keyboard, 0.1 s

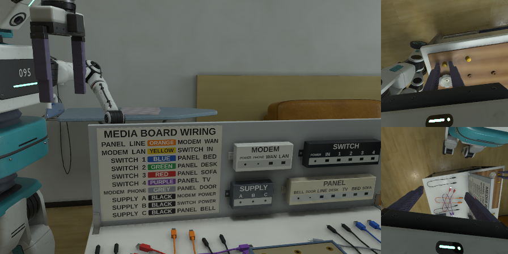R -268 85 666, 0 100 0, 13 0 99, 128. L -288 507 1156, 2 99 -15, 98 1 18, 28. Base. Camera 538, 0 23 97, 100 -2 0

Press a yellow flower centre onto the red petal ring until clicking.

-
